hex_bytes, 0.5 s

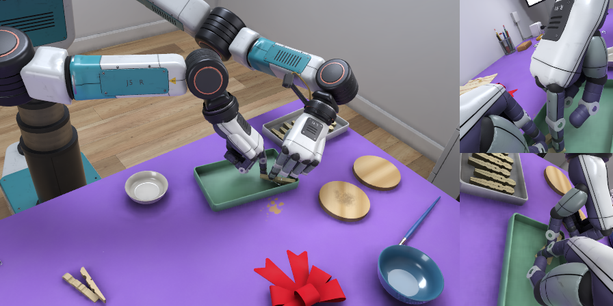R 56 571 606, -20 98 -7, 98 19 -11, 0, tips 33 78 94, 28 112 115, 5 29 74, -8 26 69, -19 28 64. L 139 571 602, -36 93 -8, 27 19 94, 0, tips 14 -44 120, 17 -54 121, 7 -32 70, -8 -29 64, -17 -31 57. Camera 1357, 6 66 75, 100 -9 0

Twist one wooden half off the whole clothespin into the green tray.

800800800800800800FFF8008008008008008008008008008008008008008008007F880680380A7F37F3FF28477D780781282A7ED800800800800800800800800800
